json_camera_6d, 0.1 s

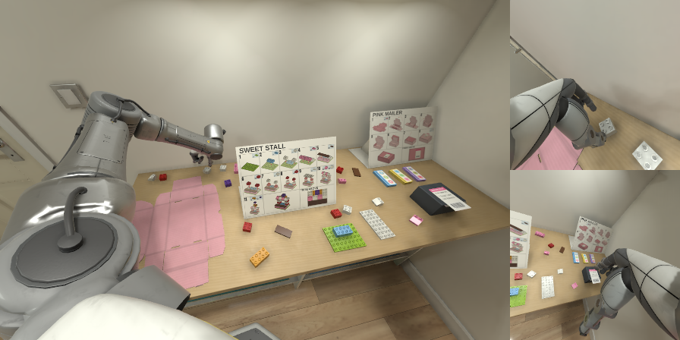R 535 -7 314, 0 75 66, 48 -58 66, 104, tips 9 -10 133, 25 112 135, 7 113 135, -11 113 131. L -264 -38 908, 3 68 73, 95 21 -23, 30, tips 13 -19 134, 16 -83 136, 7 -47 80, -11 -43 71. Base. Head 29 41. Camera 640, 0 -75 -66
{"right": {"position": [0.535, -0.007, 0.314], "rotation": [-0.876, -0.318, 0.363, 0.483, -0.578, 0.657], "gripper": 0.104, "thumb": [0.009, -0.010, 0.133], "index": [0.025, 0.112, 0.135], "middle": [0.007, 0.113, 0.135], "ring": [-0.011, 0.113, 0.131]}, "left": {"position": [-0.264, -0.038, 0.908], "rotation": [0.308, -0.700, 0.644, 0.951, 0.206, -0.232], "gripper": 0.030, "thumb": [0.013, -0.019, 0.134], "index": [0.016, -0.083, 0.136], "middle": [0.007, -0.047, 0.080], "ring": [-0.011, -0.043, 0.071]}, "base": [0.000, 0.000, 0.000], "head": [0.504, 0.720]}

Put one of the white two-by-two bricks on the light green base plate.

{"right": {"position": [0.535, -0.007, 0.315], "rotation": [-0.876, -0.319, 0.362, 0.483, -0.578, 0.658], "gripper": 0.104, "thumb": [0.009, -0.010, 0.133], "index": [0.025, 0.112, 0.135], "middle": [0.007, 0.113, 0.135], "ring": [-0.011, 0.113, 0.131]}, "left": {"position": [-0.261, -0.037, 0.908], "rotation": [0.308, -0.701, 0.644, 0.951, 0.206, -0.232], "gripper": 0.030, "thumb": [0.013, -0.018, 0.134], "index": [0.016, -0.083, 0.136], "middle": [0.007, -0.047, 0.079], "ring": [-0.011, -0.043, 0.071]}, "base": [0.000, 0.000, 0.000], "head": [0.503, 0.720]}
